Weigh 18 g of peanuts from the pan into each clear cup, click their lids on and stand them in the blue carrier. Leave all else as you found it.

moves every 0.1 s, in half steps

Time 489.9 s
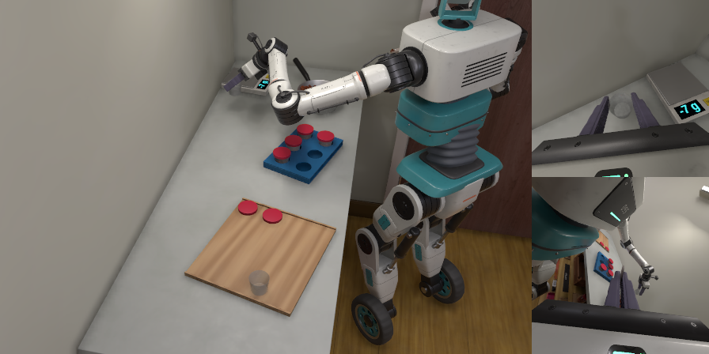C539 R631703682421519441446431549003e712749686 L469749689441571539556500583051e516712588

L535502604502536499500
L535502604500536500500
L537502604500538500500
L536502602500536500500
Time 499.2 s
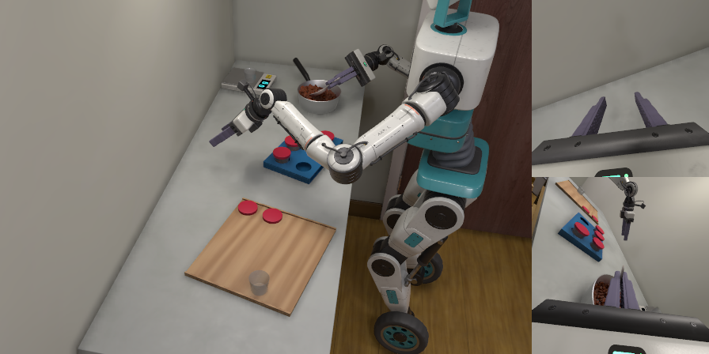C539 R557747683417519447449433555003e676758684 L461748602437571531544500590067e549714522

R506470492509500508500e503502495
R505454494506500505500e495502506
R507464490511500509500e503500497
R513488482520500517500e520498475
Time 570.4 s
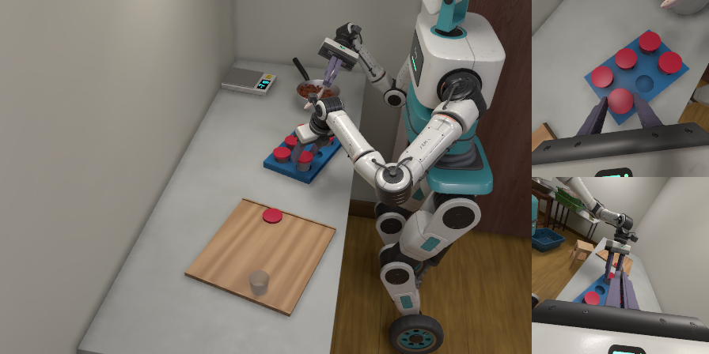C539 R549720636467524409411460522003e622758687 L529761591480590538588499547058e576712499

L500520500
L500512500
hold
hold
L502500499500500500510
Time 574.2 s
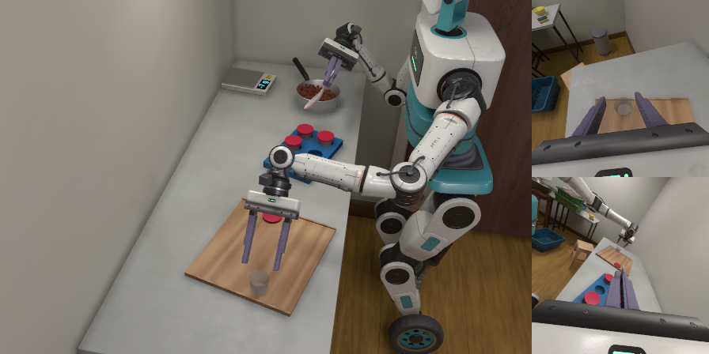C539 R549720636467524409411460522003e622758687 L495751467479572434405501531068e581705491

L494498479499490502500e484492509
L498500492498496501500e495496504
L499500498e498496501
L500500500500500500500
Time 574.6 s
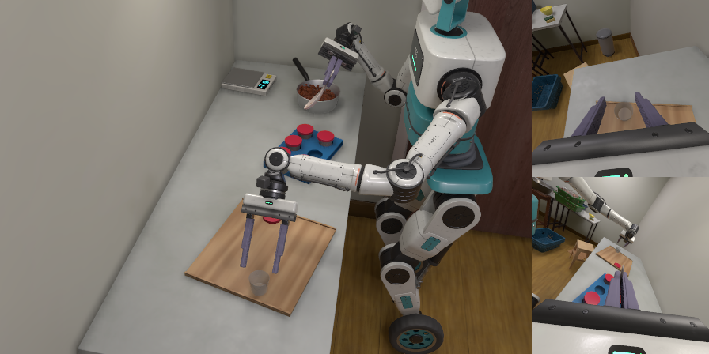C539 R549719636467524409411460522003e622757687 L494751465482571432403500526068e579704492

hold
L500502500
L498508499
L495516497
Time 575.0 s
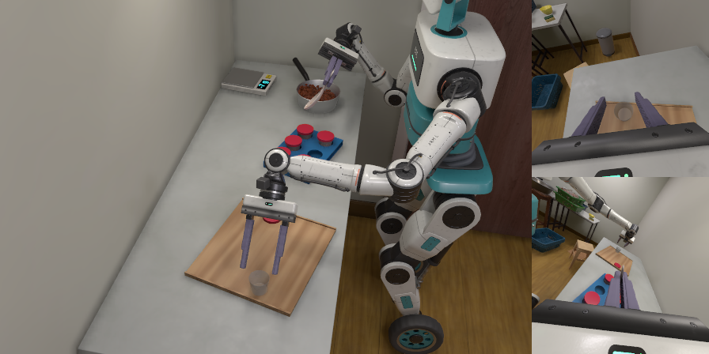C539 R549720636467524409411460522003e623757686 L494752464482571432403500525068e579704493

L495530497
L497544497501500502500
L499550498
L500548500
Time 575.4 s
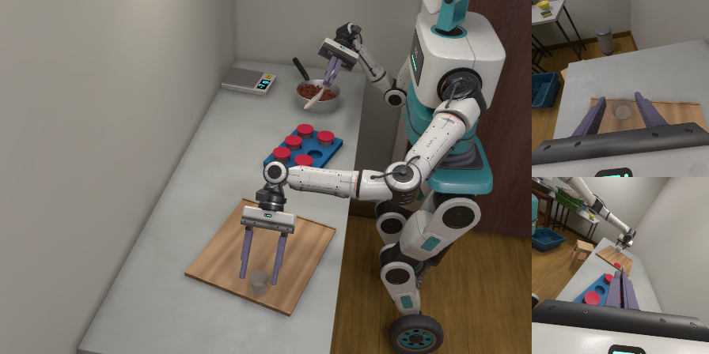C539 R549720636467524409411460522003e623757686 L493761464482571432403500525068e579707494

L498536501
L500524500
L500510500
hold
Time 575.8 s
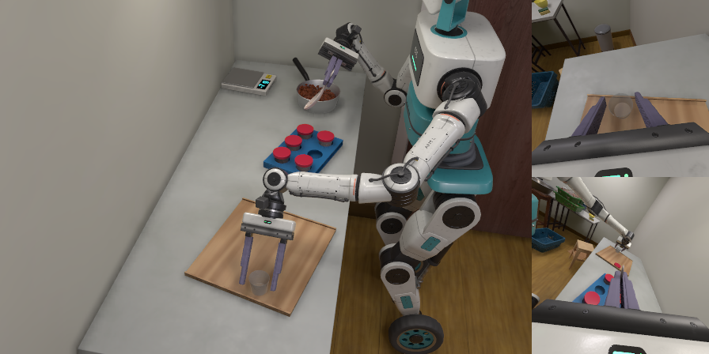C539 R549720636467524409411460522003e622757686 L493766464482571432403499525068e579709495

L500500500
L500500500500500500481
hold
hold
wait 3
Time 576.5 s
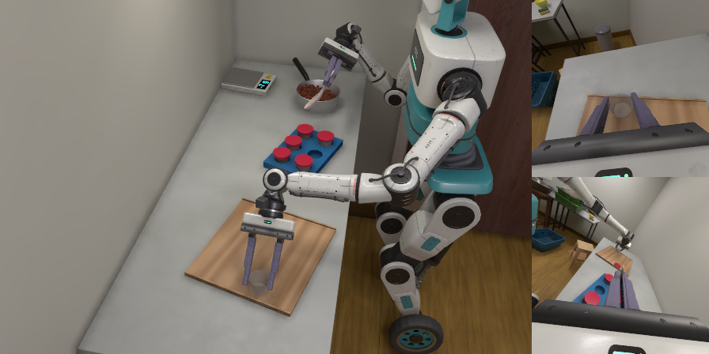C539 R549720636467524409411460522003e622757687 L493766464482571432403499525051e579709495

hold
hold
L500490500
L500476500
L501454502
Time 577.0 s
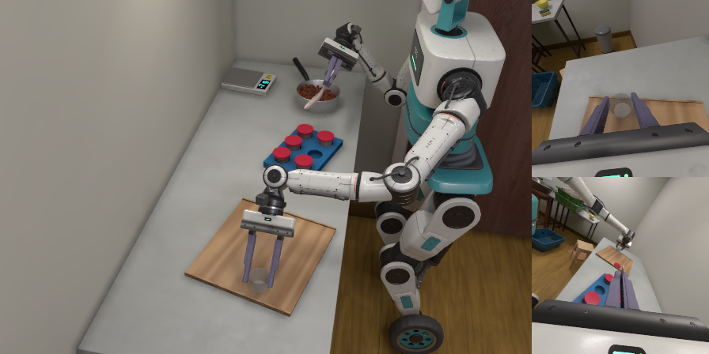C539 R549720636467524409411460522003e622757686 L493763464482571432403499525051e579708494

L502440508500502500500
L509438524
L515444544500504500500
L519464557500506500500e505482488
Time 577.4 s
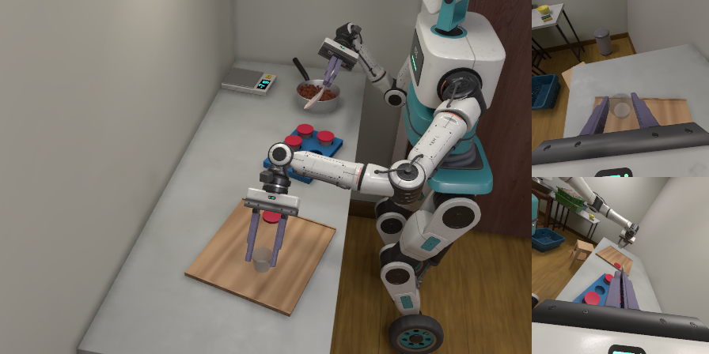C539 R549720636467524409411460522003e622757686 L495749471479571433404499528051e580704492

L519486559499506498500e505482490
L515498546499504498500e501494498
L508500529500502500500
L504502513
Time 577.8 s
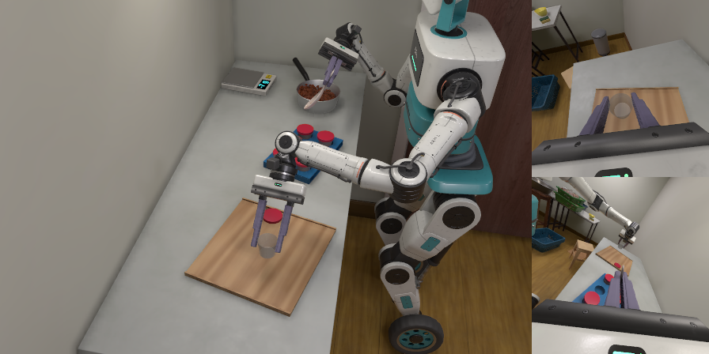C539 R549719636467524409411460521003e622757687 L498748480477571433405499531051e580702491

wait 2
L500500500
B500500499
B500500495
B500500486
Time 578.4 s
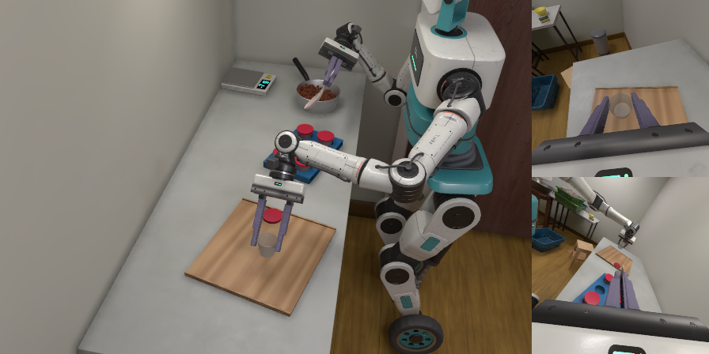C539 R549720637467524409411460522003e623758687 L498748481477571433405499532051e580702491

B500500475
R501500502 L499500502 B500500465
L499500502500502500500 B500500456
R501500502 B500500448
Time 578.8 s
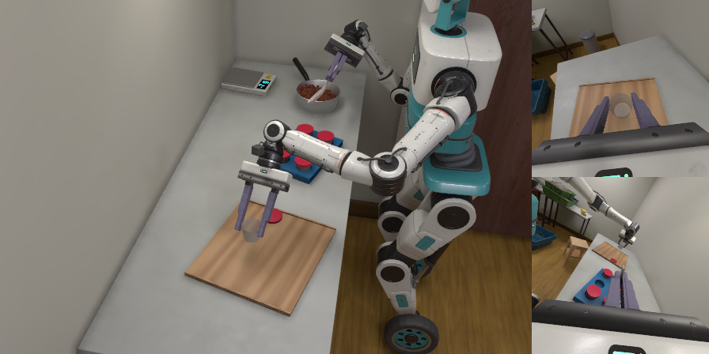C539 R553720647458524413414460531003e631758689 L485748497470571436409499541051e568702499

L501500502 B500500441
B500500434
L499500502 B500500429
B500500425
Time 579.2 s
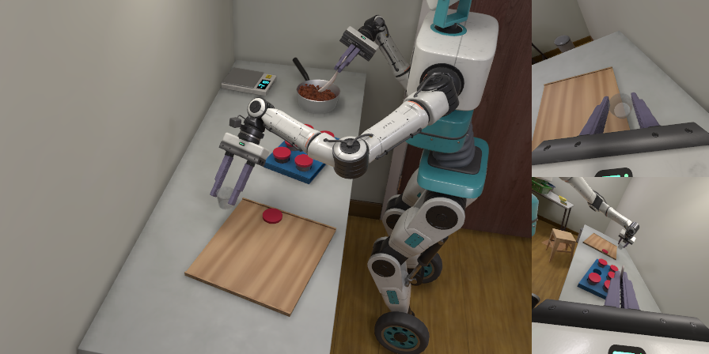C539 R562720665441524423421460547003e647757690 L466748531458571443419499559051e548702516

B500500423
B500500422
B500500422
B500500423
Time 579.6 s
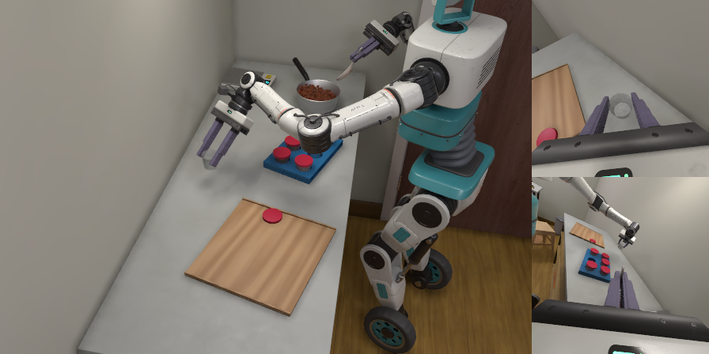C539 R578720683424524439435460565003e667757688 L453748576446571455435500576051e529702543

B500500426
B500500430
B500500436
B500500443
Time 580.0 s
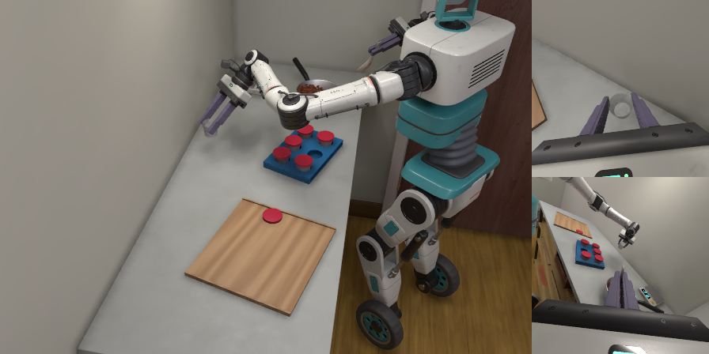C539 R596720696413524457451460577003e683757681 L451748619438571467453500588051e517702570

B500500450
L499500498 B500500458
B500500468
L499500498 B500500478
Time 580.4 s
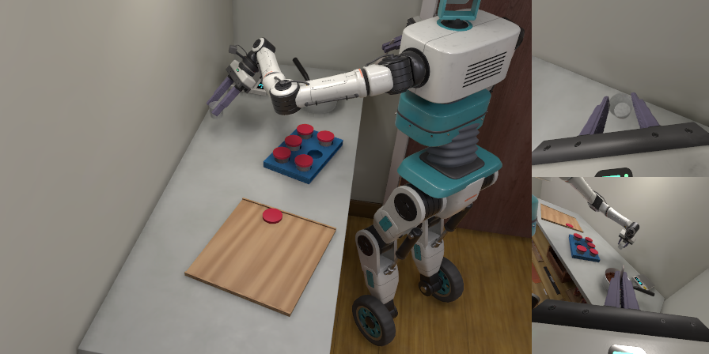C539 R608720702408524469461460583003e693757676 L454748644434571476465500594051e513702587

L499500496 B500500488
R498500499 L499500496
hold
hold
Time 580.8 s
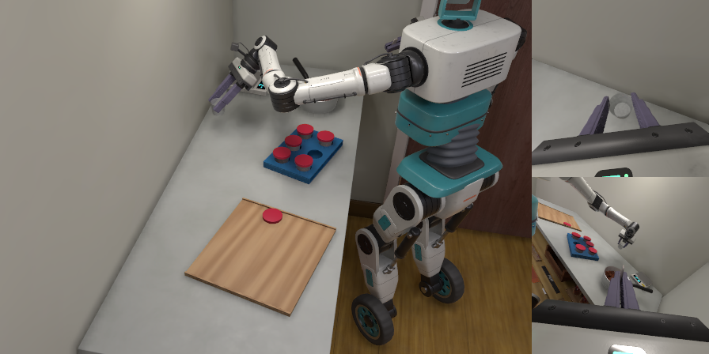C539 R610720702408524470463460584003e694758675 L454748648433571477468499595051e513702589

hold
L503500512500504500500
L507500525500510500500
L514500548500518500500
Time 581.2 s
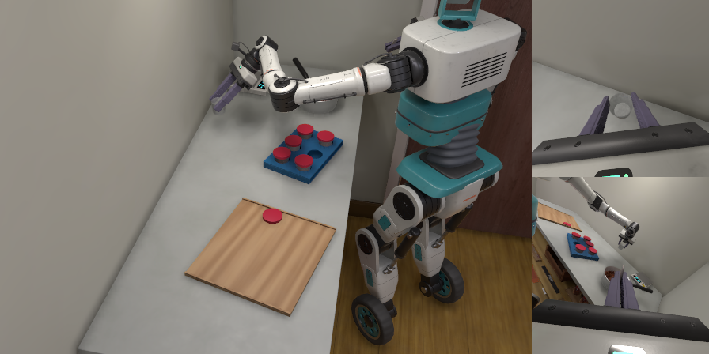C539 R610720702408524470463460584003e694758675 L455748650432571480471499596051e513702590

L522500569500526500500
L526502582500530500500
L528502590500534500500
L529502594500536500500
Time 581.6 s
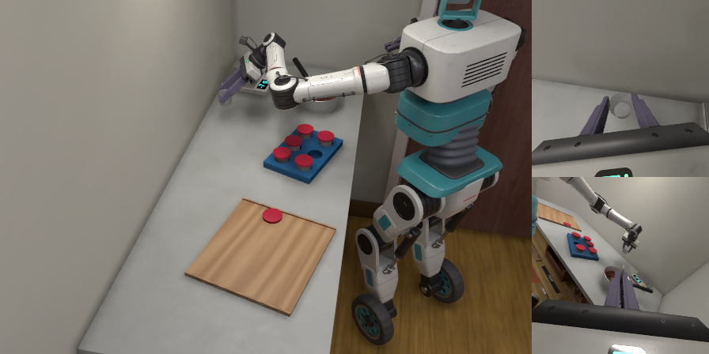C539 R610720702408524470463460584003e694758675 L460749667430571495493500600051e514704596

L529500594500536500500
L529502594500536500500
L531502593501536502500
L531502593502534501500
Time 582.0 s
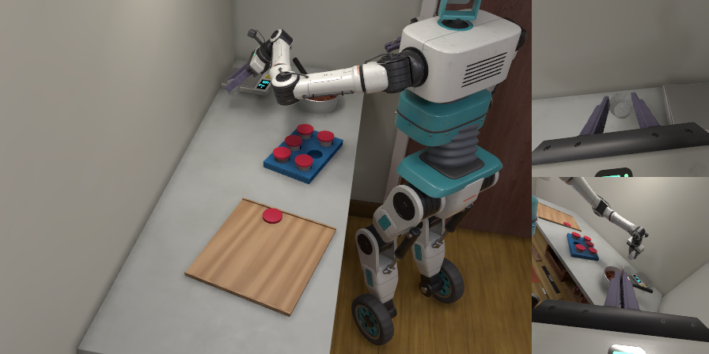C539 R610720702408524470463460584003e694758675 L467749688431571514520500598051e515705604

L531500593502534499500
L533500592500536500500
L535502592500536500500
L533502592500536500500
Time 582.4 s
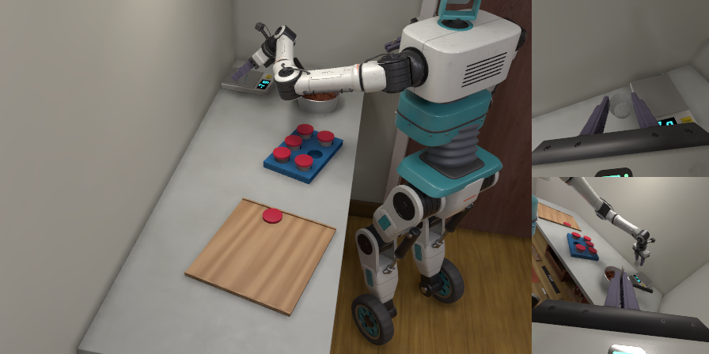C539 R610720702408524470463460584003e694758675 L474749709437571532545500589051e518705612

L533502590500536500500
L533504586502534499500
L531512578502530499500
L519530551500520500500
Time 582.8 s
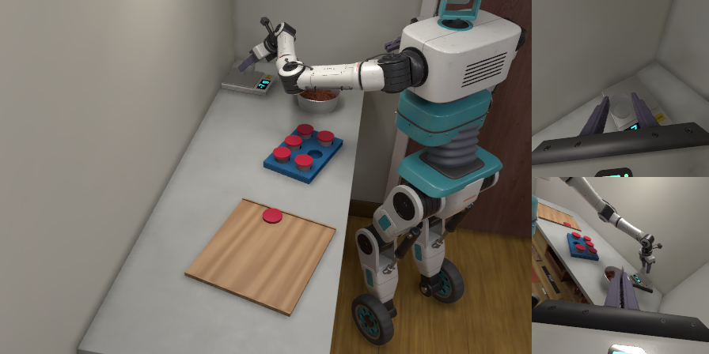C539 R610720702408524471463460584003e694758675 L481751728447571546566500575051e522705621

L508544521
L501542502502502499500
L499530498
L499516498
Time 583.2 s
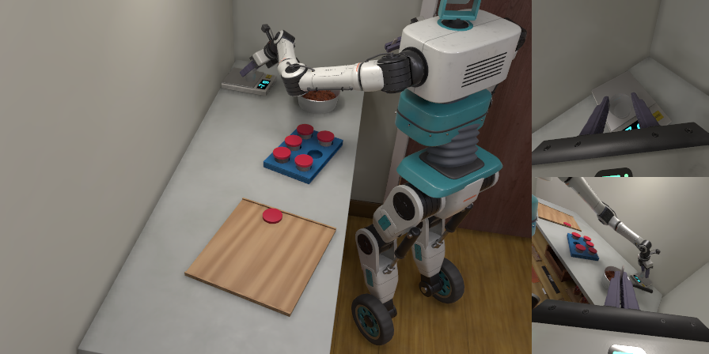C539 R610720702408524470463460584003e694758675 L482759730449571549569500573051e524709623

hold
hold
hold
L500500500500500500516
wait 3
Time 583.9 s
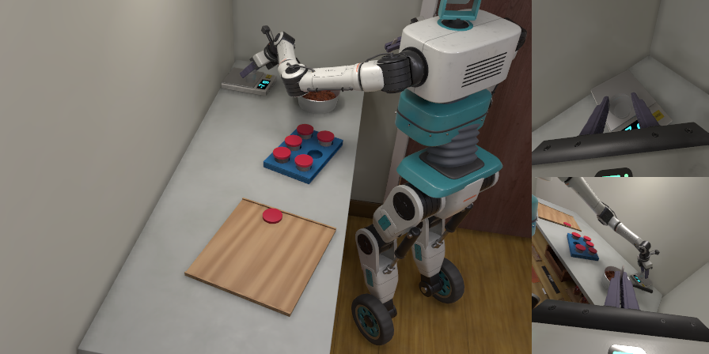C539 R610720702408524470463460584003e694758675 L482760730449571549569500573054e524709623

hold
hold
L500492500
L500480500
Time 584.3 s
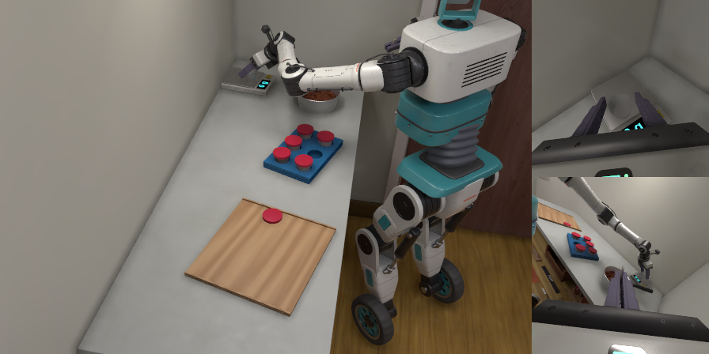C539 R610720702408524470463460584003e694758675 L482759730449571549569500573067e524709623

L499460498
L499436498500502500500
L505428494501508502500e481466485
L512438484502518501500
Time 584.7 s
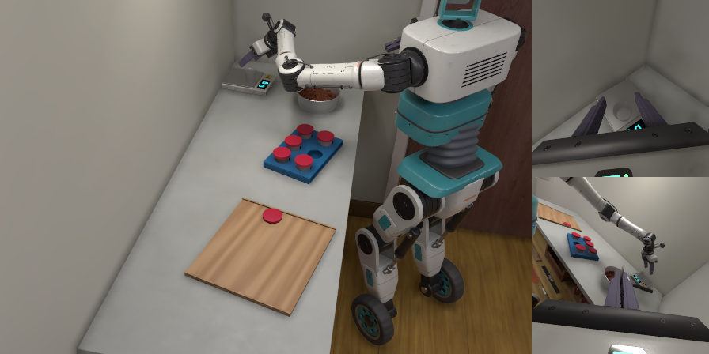C539 R610720702408524470463460584003e694758675 L483745729450570551572500570067e521704621

L516454475502528501500
L519468472505534503500
L523480470505536503500
L522482469505536503500
